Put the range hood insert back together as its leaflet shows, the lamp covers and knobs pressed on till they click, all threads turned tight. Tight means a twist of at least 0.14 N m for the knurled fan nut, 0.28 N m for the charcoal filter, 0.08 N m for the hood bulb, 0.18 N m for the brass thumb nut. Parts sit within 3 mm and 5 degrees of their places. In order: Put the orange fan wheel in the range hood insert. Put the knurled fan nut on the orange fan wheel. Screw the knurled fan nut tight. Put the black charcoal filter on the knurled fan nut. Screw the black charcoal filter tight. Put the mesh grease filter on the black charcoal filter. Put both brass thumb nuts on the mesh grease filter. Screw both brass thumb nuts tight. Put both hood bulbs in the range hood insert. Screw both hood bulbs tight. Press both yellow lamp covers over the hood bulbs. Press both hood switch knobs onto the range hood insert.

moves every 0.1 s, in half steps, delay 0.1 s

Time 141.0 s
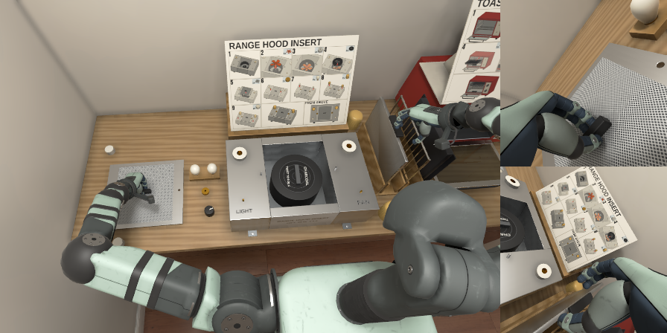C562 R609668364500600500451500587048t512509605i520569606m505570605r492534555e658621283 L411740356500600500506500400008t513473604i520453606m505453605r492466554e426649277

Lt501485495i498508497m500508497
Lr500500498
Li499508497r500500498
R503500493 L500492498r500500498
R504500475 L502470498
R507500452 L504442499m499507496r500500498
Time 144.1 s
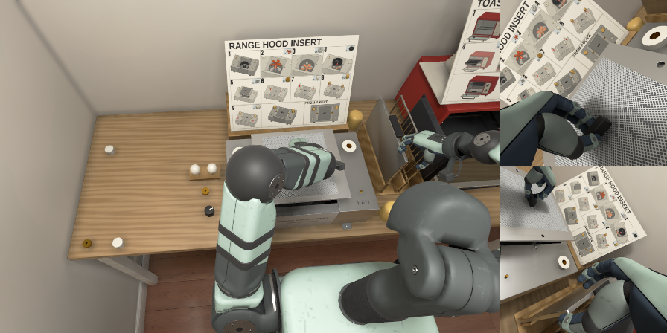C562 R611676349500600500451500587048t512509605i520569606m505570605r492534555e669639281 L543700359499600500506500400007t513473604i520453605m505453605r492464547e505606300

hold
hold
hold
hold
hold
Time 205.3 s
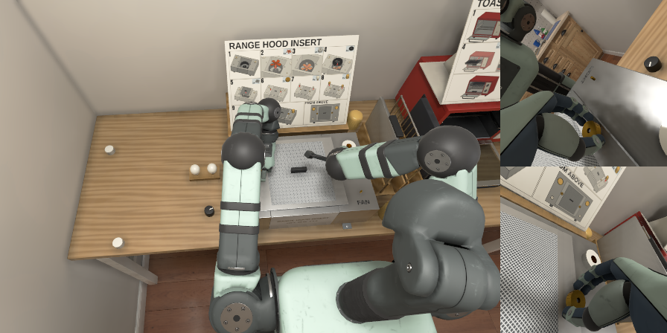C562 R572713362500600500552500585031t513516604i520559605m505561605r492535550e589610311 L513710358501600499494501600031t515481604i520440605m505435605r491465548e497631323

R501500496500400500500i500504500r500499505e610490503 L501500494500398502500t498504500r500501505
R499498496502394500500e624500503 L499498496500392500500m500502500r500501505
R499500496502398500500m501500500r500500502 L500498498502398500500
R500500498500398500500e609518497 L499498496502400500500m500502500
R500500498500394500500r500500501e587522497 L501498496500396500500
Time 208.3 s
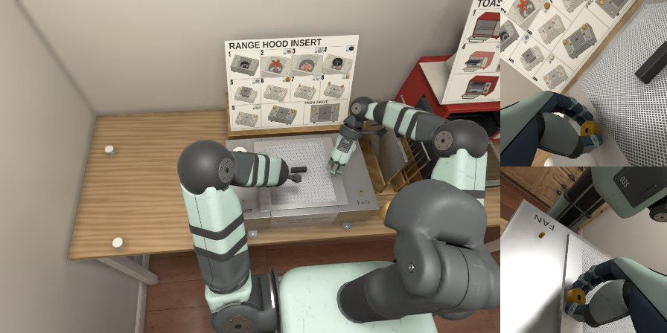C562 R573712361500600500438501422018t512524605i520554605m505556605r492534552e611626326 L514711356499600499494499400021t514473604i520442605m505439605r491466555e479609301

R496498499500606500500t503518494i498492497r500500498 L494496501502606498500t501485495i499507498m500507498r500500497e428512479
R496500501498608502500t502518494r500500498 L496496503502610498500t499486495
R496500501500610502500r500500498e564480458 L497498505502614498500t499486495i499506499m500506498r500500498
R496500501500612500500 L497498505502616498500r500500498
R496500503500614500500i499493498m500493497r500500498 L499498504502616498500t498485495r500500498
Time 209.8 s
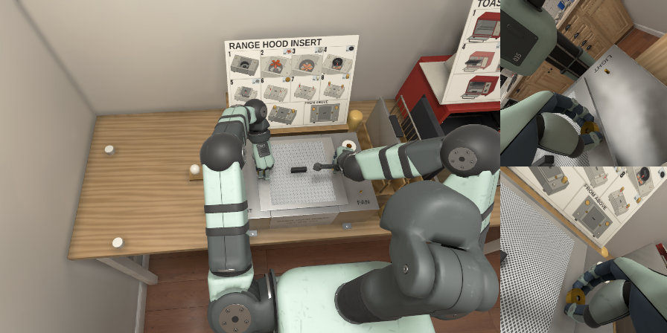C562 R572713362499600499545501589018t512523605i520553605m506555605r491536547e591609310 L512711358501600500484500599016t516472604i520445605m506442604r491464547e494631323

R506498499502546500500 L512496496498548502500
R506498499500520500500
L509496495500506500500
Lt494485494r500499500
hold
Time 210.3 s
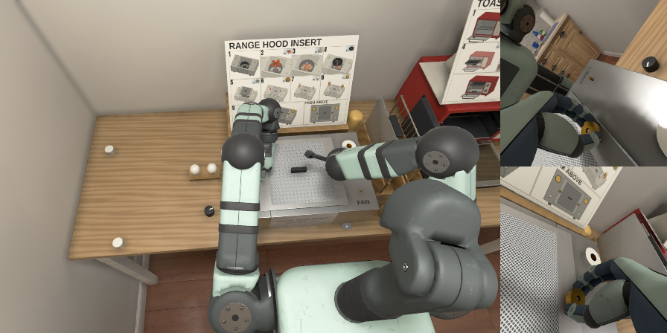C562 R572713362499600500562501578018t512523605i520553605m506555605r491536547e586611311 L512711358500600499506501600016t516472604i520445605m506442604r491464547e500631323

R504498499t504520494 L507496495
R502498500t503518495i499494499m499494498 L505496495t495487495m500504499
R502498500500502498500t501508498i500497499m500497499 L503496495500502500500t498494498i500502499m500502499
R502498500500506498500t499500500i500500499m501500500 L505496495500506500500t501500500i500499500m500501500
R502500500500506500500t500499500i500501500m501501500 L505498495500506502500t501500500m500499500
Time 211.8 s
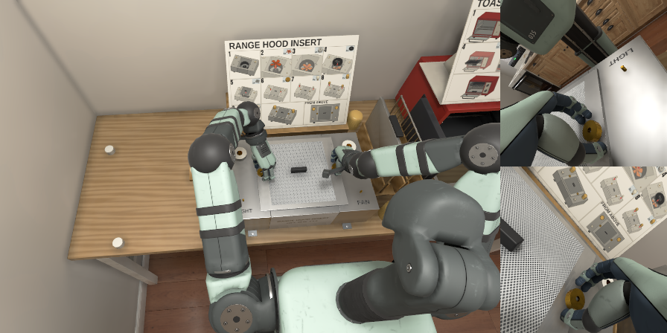C562 R572713362500600499485501599035t513515605i520563605m506563605r491534554e610609311 L513711357501600499430501572037t513485605i520437605m506435605r491466554e480627319

R499498496500398500500e599524499 L499498496500400500500
R498498498500394500500 L499498496502394500500e433472450
R500498498500390500500 L499498496502390500500
R500500498500384500500 L499498496500386500500
R502498498500382500500 L500498498500384500500
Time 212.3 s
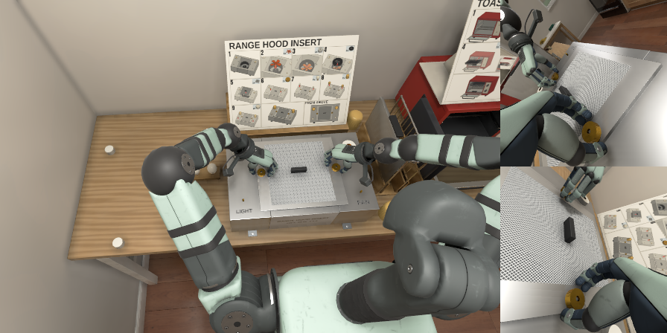C562 R572713361501600500410501543035t513515605i520563605m506563605r491534556e630617312 L513711356501600500402501483036t513485605i520437605m506436605r491466555e464619305

R501498496500384500500 L502498498500384502500
R501498496500386500500 L502498498500386502500
R503498495500388500500 L502498498500388500500e549464490
R504498497500392500500 L502498498502392500500e550480506
R503498495500398500500 L502498500502396502500e551498526
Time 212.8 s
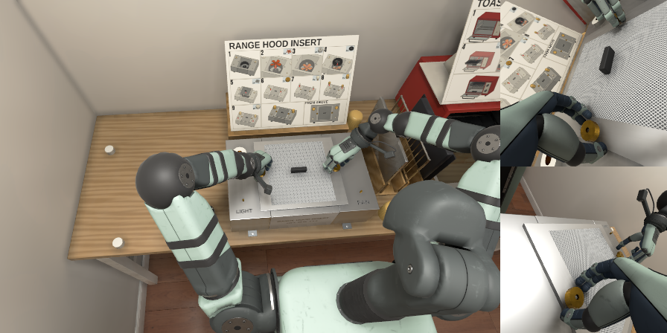C562 R572712361500600501417500445035t513515605i520563605m506563605r491534556e619624323 L513711356500600500463500407036t513485605i520437605m506436605r491466555e471610299

R501500496500400500500 L502498500500400502500e581500536
R501500496500402498500 L504496499500402500500
R503500495500410498500t500504500i500497500m500497500 L506498499500408500500t499497500i500503500m500502500
R503498495500424500500t500506500i500495500m500495500 L506498497502422502500t499495500i500505500m500504500
R501498496500448500500t500506500i500495500 L502498498500444502500t500495500i500505500m500504500
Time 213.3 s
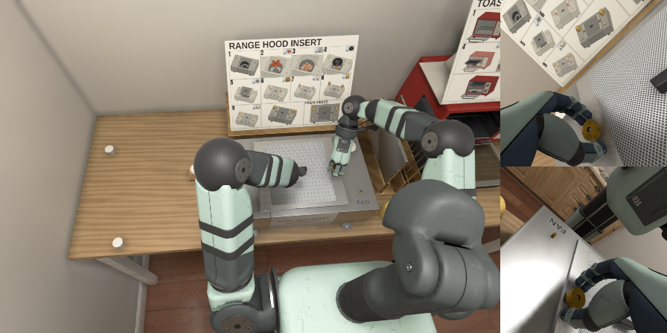C562 R573712361500600500485500401030t513518605i520561605m506561605r491534556e599628329 L514710356500600500544501410032t512483605i520439605m506438605r491466555e496609305

Rt500506500i500495500m500495500 L500498498500474500500t500495500i500505500m500504500
R498500498502498500500t500505500i500495500m500495500 L500500498500498498500t500496500i500505500m500504500
Rt500500499i500495500m500495500 Lt500496500i500501500m500505500
R499498496i500495500m499500500 L499500496500502500500t500495500m500499500
R501498496500502500500t499505499i500499500m499499500
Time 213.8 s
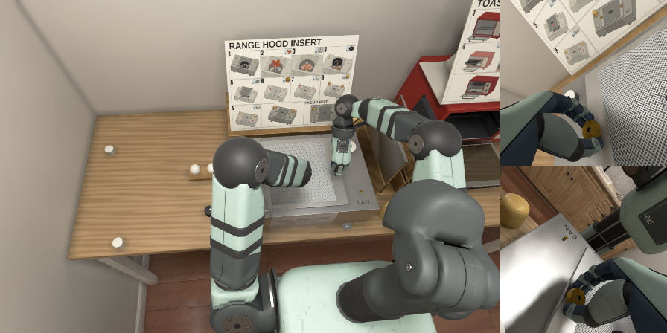C562 R573712361500600500495500400022t513521605i520554606m506556606r491534556e596628328 L513710356500600501553501415022t513476605i521442606m506441605r491466555e498610305

R500498498500510500500t500513498i499497499m499496499r500500499 L501500496500508500500t500495500
R500498498500530500500t501517496i499496498m500494497r500500497 L500500498500530500500t500496499i499504499m499504499
R497498496500556500500t501513497m500495498 L498500498500556500500t501491497i499508498m499508498r500500498
R495498497500580500500t501513496i499495498m500494497 L497500496500582500500t501485494i498511497m499511497
R495498497498596500500m500494498r500500498 L497500496500598498500t501484494m500509497r500500497e397498476
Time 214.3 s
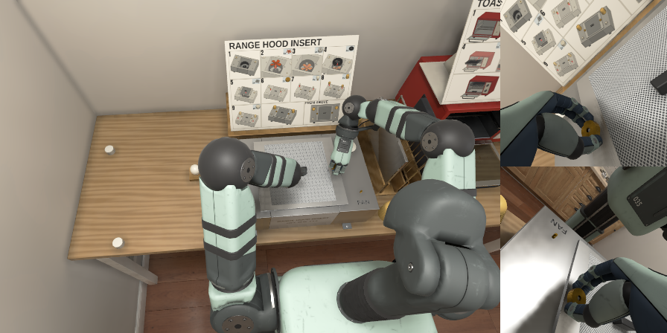C562 R573712361500600501458501409018t513524604i520554605m505556605r491534553e606627328 L514711356499600500518500402018t513474604i520444605m505442605r491466554e486609303

R495498497498604500500t501512497r500500498 L495498497500604498500e418496468
R496498499500604500500t501513497i499494499m500493498r500500498 L495498497502604500500i499508498r500500498e432506476
R494498501500606500500t501515496r500500498 L498498498502608500500r500500498
R494500501500610502500t501513497r500501498 L498498500502614498500t500487496i500507498m500507498r500500498
R494500503500612502500t501515495i499494498r500501498 L496498503500616498500t500489497i500505499m500506499r500500498
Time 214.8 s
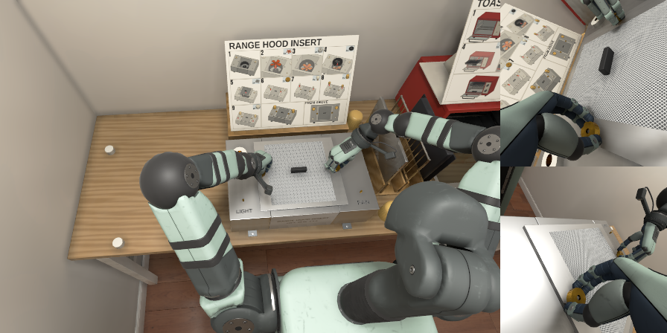C562 R572713361501600499401500483018t514523605i520553605m506555605r491534550e625621319 L513711356500600500430500429018t513474604i520445605m505443605r491466551e466613299

R496500503500614500500t501518494i499494498m499493497r500501498e538476460 L498498502500616498500r500499498
R499500504500614500500t501519494r500501498 L500500502502616500500t501486496i499505499m500506498r500499498
R499500504502614500500 L500500502502616500500t501483494i499506498m500507497r500499498
R499500504502612500500t503518494r500501499 L503500504500614500500r500499498
R501500506502612500500e431470499 L503500504498612500500i499506498
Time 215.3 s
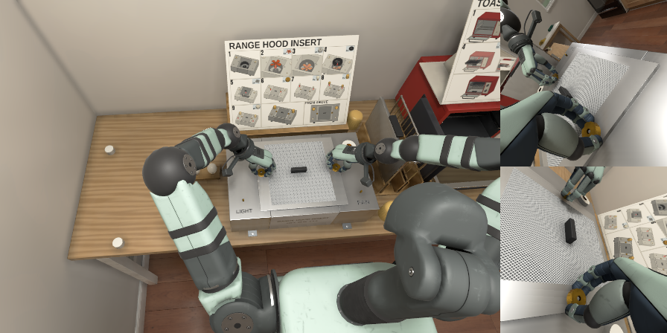C562 R572713361500600499435501576017t509524604i520551605m505555605r491536547e626613310 L513711356501600500403501525018t514475604i520445605m505444605r491465548e469622311

R503500506502606500500t507518494m500492497e418480509 L504500501500606500500t499483494r500499499
R505498505502600500500 L506498501500600500500
R505498503500602500500t511518494 L506498501500602502500
R507498503500610500500 L508498499500608502500
R504498501502604500500t513518495i497494498m499494498e386514506 L510498498500602502500
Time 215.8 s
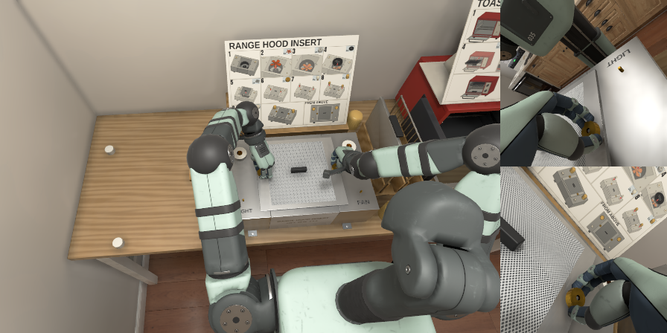C562 R573713361499600499523502597016t507524604i521553605m505553604r491536547e598608311 L512711357501600500463501593018t514474604i520445605m505443605r491464547e488630322

R500498500502584500500 L508498497500582502500
R496498501500556500500t515518495i498492497m500499500 L508496497500556502500
R494496503500528500500m500499500 L506498497500528502500t496484494i498508498m501505498
hold
Rt507517495i499492498m500497499 L501498496
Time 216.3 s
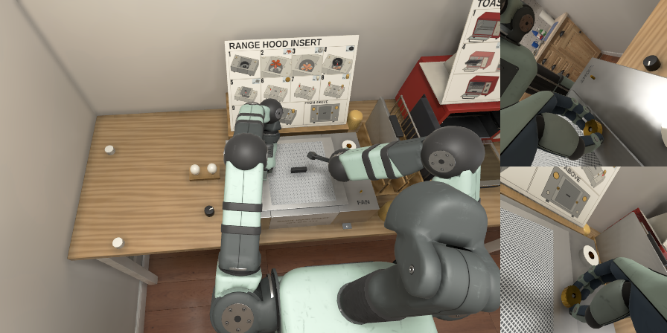C562 R574713361500600499562501578011t507527604i520552605m505549603r491536547e588611312 L513711357500600500506500600017t516474604i520444605m505445604r491464547e500632323

Lt494484495
hold
R494498503t510523492i498489496m500495498 L502498498500502500500t496491497i499505499m500503499
R498498500t511525490i498487495m500493497 L504498497500504500500t500499500i500501500m500501500
R502498498500502500500t510522492i498489496m500495498 L504498497500506500500t501500500i500499500m500500499
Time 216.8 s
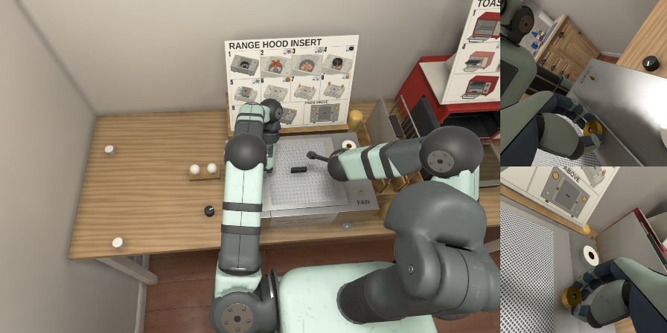C562 R574713361500600500562500578008t504529603i520552605m505547603r491536547e587611312 L513711357501600499507500600019t515475604i520443605m505444605r491464547e500632323

R500498500500506500500t509509497i499497498m500503500r500499503 Lt500501500m500499500
Rt508492501i500507500m500513502r500500505 Li500499500
Rt507486502i500511500m501517503r500498507 Lt499501500i500499500m500499500
R498498500t509485502i500511501r500498506 L499500496500492502500t500504500i500495500m500495500
Rt509488501i500506500 L499500496500476502500t498508499i500493499m500494500r500501504
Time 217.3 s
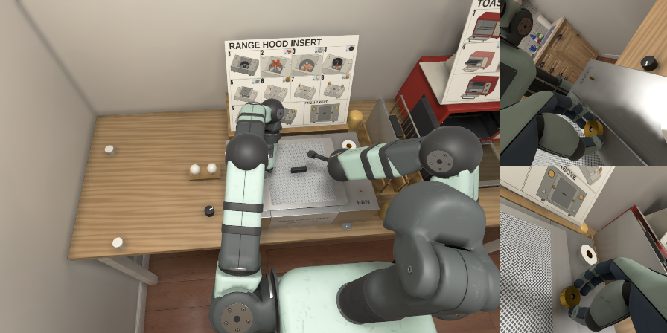C562 R574713361499600500564500576031t510518604i520562605m505561605r491534554e587611312 L513710357500600500507500600024t516478605i520441606m505441605r491464547e501631323

R496500499498494498500m500502500 L497500496500456500500t498507500i500495500r500503505
R492500499500478498500t501500500 L497500496500436500500t498504500i500499500m500498500r500502506
R492500501500456500500t498502500 L497500496500422500500t498502500r500501504
R496500501500436500500 L499498496500416500500r500500503
R500498498500422500500 L501498496500424500500t499496500i500503500m501502500r500500503
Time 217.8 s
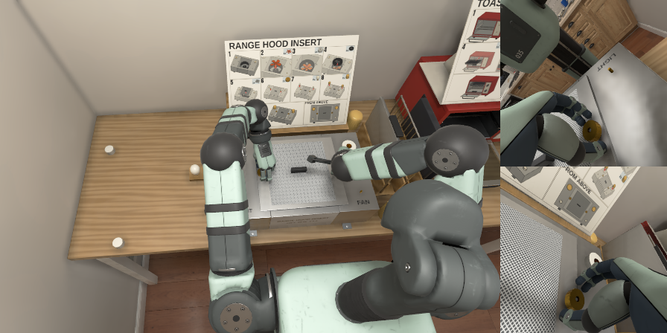C562 R572713362500600499540501592036t513515604i520563605m505563605r491533556e593609311 L513711357500600499451501587035t513484604i520437605m505437605r491466554e486629321

R500498498502418500500 L502498498502442500500t499495500i500505500m501504500
R502500498502424500500t500503500i500498500m500497500 L502498498502464500500i500505500
R502500498500442500500t500505500i500496500m500495500 L502498498500488500500t500496500i500505500m500504500
R502500498500462500500 L502500498500502500500t500496500i500505500m500504500
R500498500500486500500t500504500i500496500m500495500 Lt500496500i500505500m500504500
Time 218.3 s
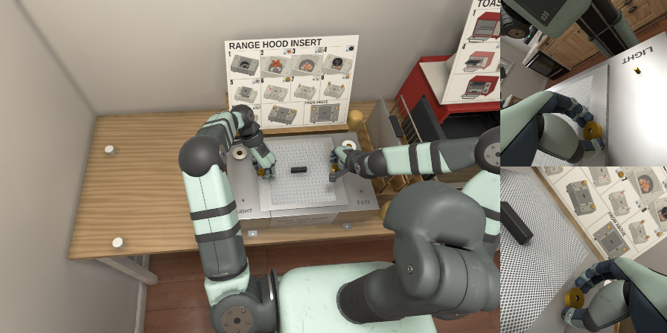C562 R572713362500600500483500598028t513519604i520560605m505559605r491533556e613609311 L513711357500600500429500570023t513479604i520444605m506442605r491466556e480627318

R500498498500502500500t500504500i500496500m500495500 Lt500501500i500505500m500504500
Rt500499500m500495500 Li499500500m500504501
Ri500496500m500495500 L500498498500506500500t500499499i499502499m500499500
Ri500496500m500495500 L500500500500516500500t501489497i499506498m499503498r500500499
R500500500500506500500m500495500 L500500500500530500500t502481495i499511497m499507497r500500497
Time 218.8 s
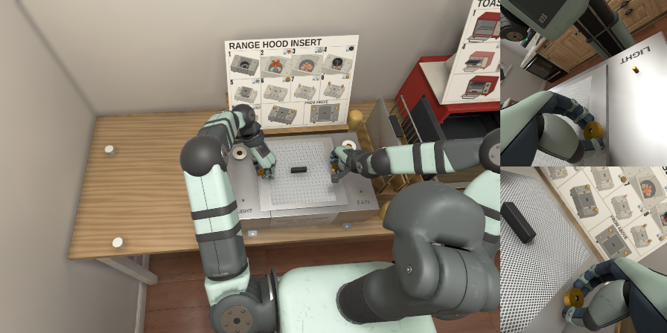C562 R572713362500600500483500599023t513518604i520555605m505552605r491533556e613609311 L513711357500600500433500574021t513478604i520445605m505444605r491466556e481628319

R500500498500516500500i500496500m500501500 L500498498500546500500t502481495i499512497m500508497
R499498496500530500500 L500498498500554500500t501482495m500508497
R501498496500544500500i500496500 L502498498500558500500t499481494i498513496m500509497r500500498
R502498498500554500500t500505499i499499500m500497499 L501498496500558500500t497479492i497514495m500509496r500500498
R502498498500558500500t501515497i498495498m499492497r500501498 L499498496500558500500t496477491i497516495m500510496r500500498
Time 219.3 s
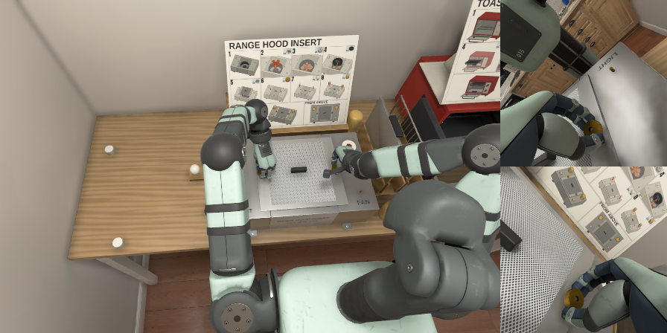C562 R573713362500600500514500599021t512518604i520551605m505553605r491533556e601608311 L513711357500600500474500597017t517475604i520446606m505447605r491466552e492631322

R501498496500558500500t501517496i498494498m499491497r501500497 L500498498500552500500t496476490i497516494r500500498
R501498496500558500500t502518495i499493497m499491496e447514508 L502498498500542500500t495476490r500500498
R504498497500552500500t504519495i499492497m500489495r500500498 L502498498500528500500r500499498
R504498497500542500500t506521494i498490496m500488494r500500498 L500498498
R504498497500528500500t508523493i497489496m500487494r500500498 Lt492477491r500499498
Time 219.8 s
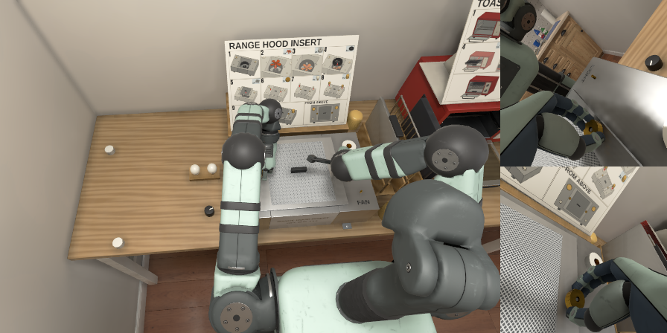C562 R573713362500600500557500582017t508521604i520551605m505551605r492534552e588611312 L513711357500600499505501600016t519474604i519445606m505447605r491465549e500632323

R502498498500514500500t509525491m499487494r500500498
Rr500500498
R500498498i498488495r500500498 Lt490477490r500499499
hold
L502498498
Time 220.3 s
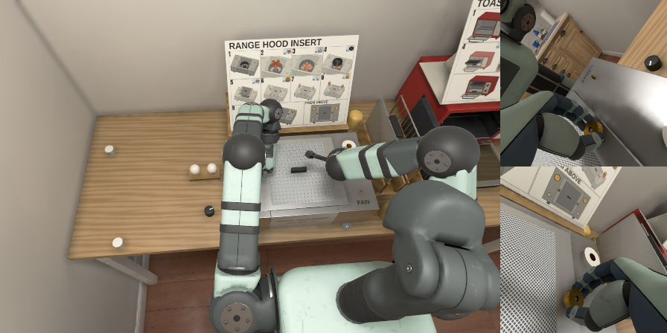C562 R573713362500600500562500578016t508522604i519551605m505550605r492534549e586611312 L513711357500600499505501600016t518475604i519445606m505447605r491464547e500632323

Rt510524491r500501499 L503498495
L503498495500504500500t495487496i500509497m500505498
L503498495500508500500t499499500i500501500m500501500
L503498495500510500500t499500500i500499500m500499500
Rt511525491r500501499 Lt499500500
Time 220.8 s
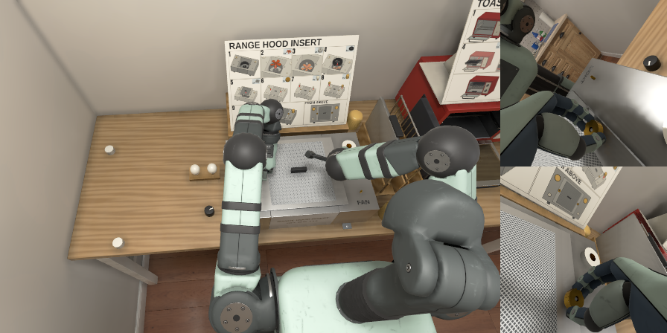C562 R573713362500600500562500578016t509522604i519551605m505550605r492535548e587611312 L513711357500600499508501600019t520477605i519444606m504447605r491464547e501632323

Lt498500500i500499500m500498500
Lt498500500i500499500m500498500
L502498498500492500500t498504500i499495500m500495500
L500498498500476500500t495508499i500493499m500492500r500501504
Rt512525491r500501500 L496500499500456500500t493508499
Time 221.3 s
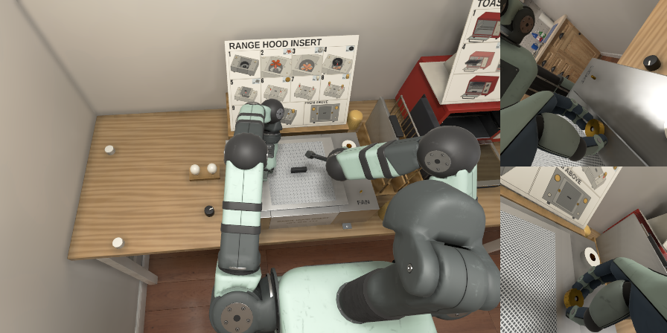C562 R573713362500600500562500578016t509521604i519551605m505550605r492536547e587611312 L514710357500600499502501600028t518481604i519439606m504441605r491464548e499632323

L496502499502436500500t495504500i501497500r500501504
L496500499500422500500m501499500r500501504
L497498496500418500500r500501504
L497500496500426500500t500496500i500503499m501502500r500501504
L499500496500440500500t500494500i500506499m500504500
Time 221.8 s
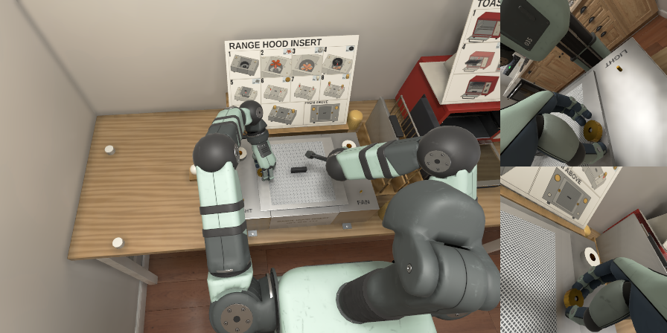C562 R573713362500600500562500578016t510521604i520551605m505550605r492537547e587611312 L513711357501600500441501580035t513484604i520437605m505438605r491466555e483628320

Rt513526490 L500498498500462500500i500505500m500504500
L502498498500488500500t500496500i500504500m500504500
L502498498500502500500t500496500i500504500m500504500
L502500498t500496500i500505500m500504500
Lt500501500m500504500
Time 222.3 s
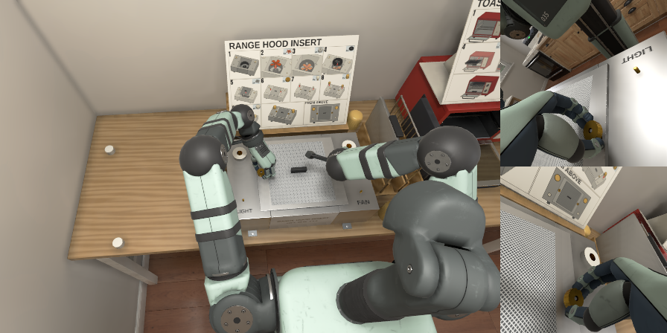C562 R573713362500600500562500579016t510521604i520551605m505550605r492537547e587611312 L513711357501600499429501571021t513478605i520445605m505444605r491466556e480627319

L500500498500502500500i500499500m500504500
L500500498500506500500t500496499i500502500m500501500
L500500498500516500500t501485496i499507498m500505498r500500498
L500498498500530500500t502479494i499510497m499508496
L500498498500546500500r500500497
L500498498500556500500i499510497
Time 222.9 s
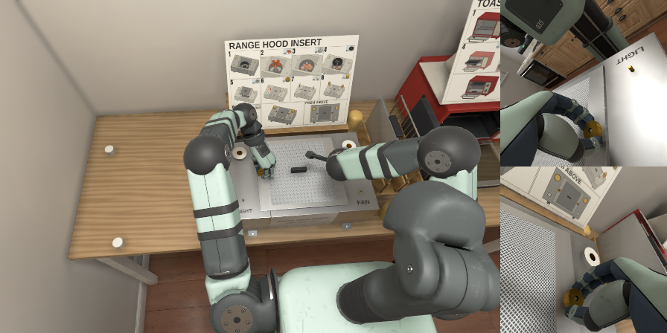C562 R573713362500600500562500579016t510521604i520551605m505549605r492537547e587611312 L513711357501600499441501581018t514476604i520445605m505447604r491466554e484629321

L500498498500558500500t500480493i499512496m500508497r500500498
L500498498500558500500t498478492i498514496m501509497r500500498e546510511
L499498496500558500500t496476491i498516495m501509496r500500498
Rt513526490m499489495 L497498496500552500500t494477491r500500498
L495498497500542500500t492477490i497516494r500499498
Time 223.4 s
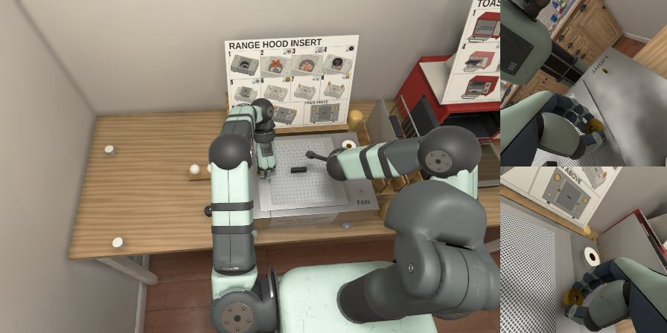C562 R573713362500600500562500579016t511521604i520551605m505549604r492537547e587611312 L514711357501600499489501599015t521475604i521445606m504449604r491466551e497631323

L495496497500528502500t490477490i497516494r500499498
Rt513526490i498487495m500491496 L493496497500514502500
Lt488477491i498517494r500499498
hold
Lt486477490
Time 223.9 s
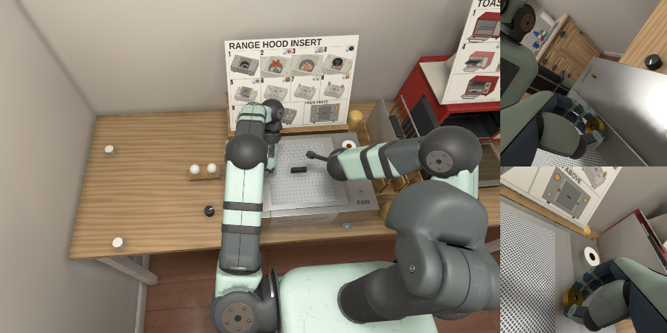C562 R573713362500600500562500579016t512521604i520551605m504548604r492537547e587611312 L514711357500600499506501600015t521474604i520444606m504450604r491465548e500632323

R498498500 L495496497
R500498500 L501496496
Rt507515496i498493498m500495498 L503496495t494487496i499509497m501504498
Rt501501500i500499500m500499500 Lt500498500i500501500m500501500
R502496500t500499500i500501500m500501500 Lt501500500i500499500m500499500
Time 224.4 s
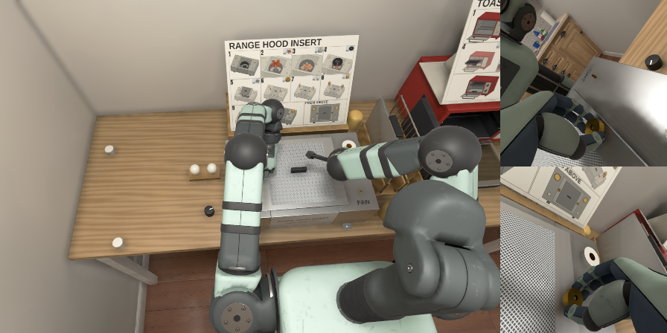C562 R573713362500600500562500579016t511521604i520551605m504549605r492537547e587611312 L514711357500600499505501600016t520475604i521444606m504450604r491465547e501632323

hold
R500498498t502500500i500501500m500501500 L501498496502500500500t499500500i500499500m500498500
Ri500502500m500501500 Li500499500m500498500
Rt502497500i500505500m500504500 Lt498504499i500496500m499494500
Rt502494499i500509500m500511500r500498503 Lt494508500i499493500m500490501r500501504
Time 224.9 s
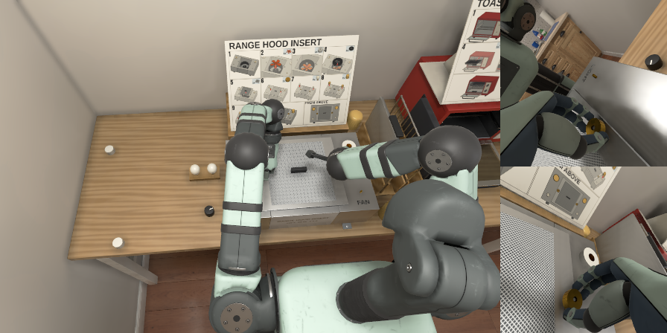C562 R573713362500600500562500578021t511518604i520553605m504550605r492537547e587611312 L514711357500600500506500600021t522478605i521442606m504448604r491465547e501631322

Rt502493499i500510500m501513500r500499504 Lt491510500m501490501
Rt501497500r500499504 Lt493506500i499497500r500501505
Rt500501500r500499505 Lt496502500r500501505
Lm501498500
Rt500502500r500499503
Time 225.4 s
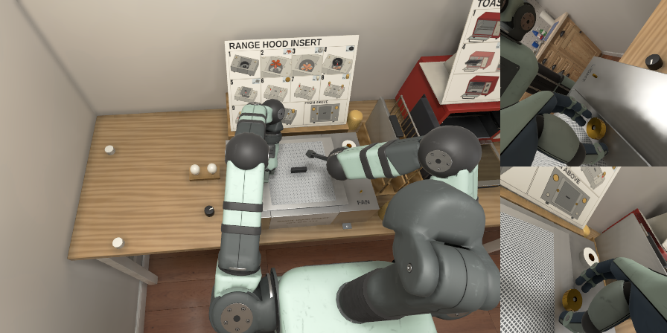C562 R573713362500600500562500578038t513513604i520564605m505564605r492534553e587611312 L515711357500600500506500600038t513486604i520436606m505437605r491466554e501631322

hold
Rr500500501
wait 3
L500498498
L497498496
hold
hold
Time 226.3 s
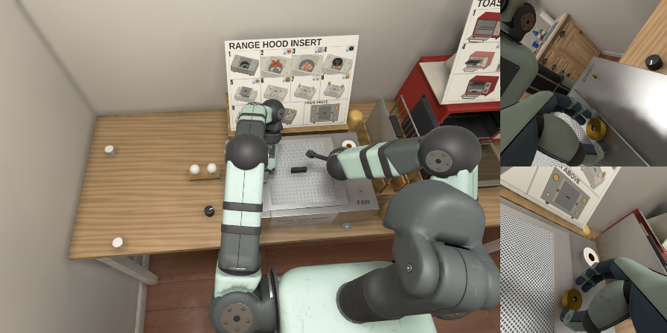C562 R573713362500600500562500578037t513514604i520564605m505564605r492534555e587611312 L514710357500600500506500600038t513486604i520436606m505436605r491466555e501631322

hold
R502500498500504500500
R502500498500506500500t500505500i500498500m500498500
R500498498500506500500t500501500i500499500m500499500
Rt500503500i500499500m500499500
Rt500499500i500501500m500501500
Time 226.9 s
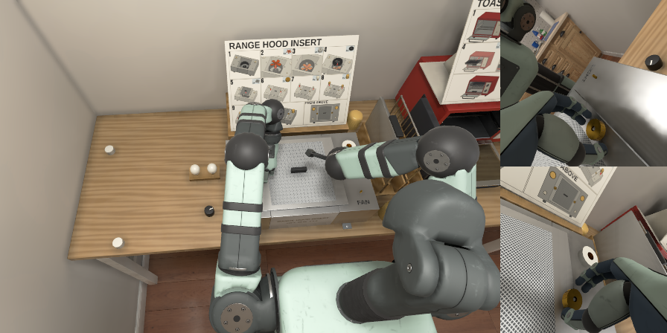C562 R573713362500600500565500576034t513516604i520563605m505563605r492534555e586611312 L514710357500600500506500600038t513486604i520436606m505436605r491466555e501631322

R499500496500496500500
R498500498500480500500
R496500499500458500500
R498500498500432500500
R500500498500412500500
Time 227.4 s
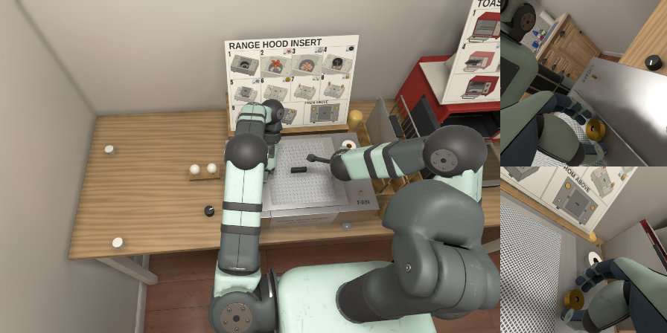C562 R573713362500600499541501591035t513515604i520563605m505564605r492534555e592609311 L514711357500600500506500600038t513486604i520436606m505436605r491466555e501631322

R500498498502402500500
R500500498502404500500t500501500i500499500m500499500
R500500498502420500500t500504500i500496500m500496500
R500498498500444500500
R498498498500472500500i500496500m500496500
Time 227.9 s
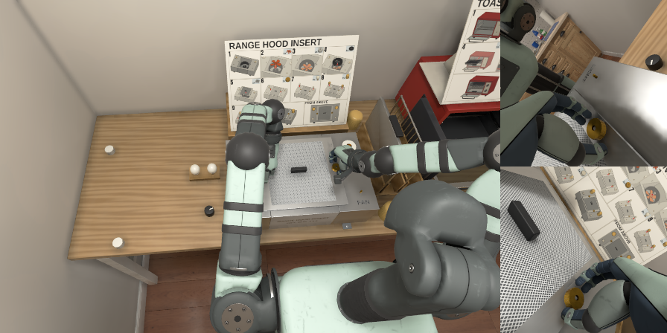C562 R573713362500600500468500595030t513518604i520560605m505561605r492534555e618611311 L515710357500600500506501600038t513486604i520436606m505436605r491466555e501631322

R497498496500496500500t500503500i500496500m500496500
Rt500503500i500496500m500496500
Rt500498500i500496500m500496500
Ri500496500m500496500
R500498500500502500500i500496500m500496500
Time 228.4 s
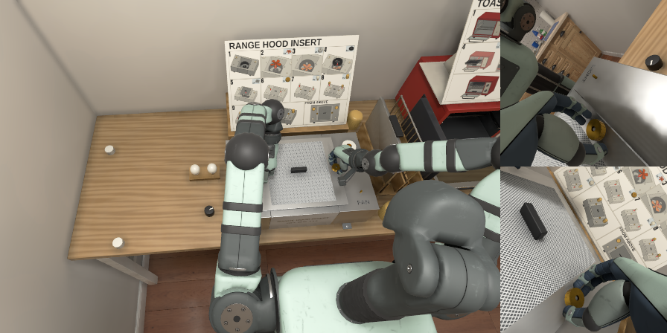C562 R572713362500600500466500594024t513518604i520555605m505555605r492534555e619611311 L514710357500600500506500600038t513486604i520436606m505436605r491466555e501631322

R500498498500512500500i500496500m500496500
R500500498500524500500i500496500m500496500
R499500496500538500500i500501500m500496500
R499498496500548500500m500495500e436494504
R499498496500554500500t500505500i499497499m500499499
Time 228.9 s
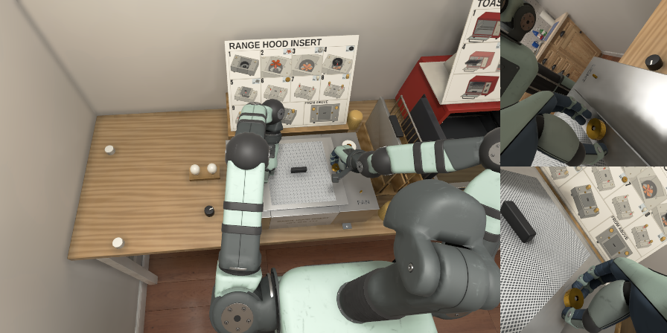C562 R572713362500600500491500600022t513517604i520553605m505551606r492534555e609609311 L514710357500600500506500600038t513486604i520436606m505436605r491466555e501631322

R500498498500556500500t501514498i499492498m500494497r500500498
R502498498500556500500t502525493i498487496m500489494
R502498498500556500500t503526491i498487495m499487493r500500497
R502498498500556500500t504520494i498491497m499489494
R503498495500554500500t506522493i498491497m499487494r500500498
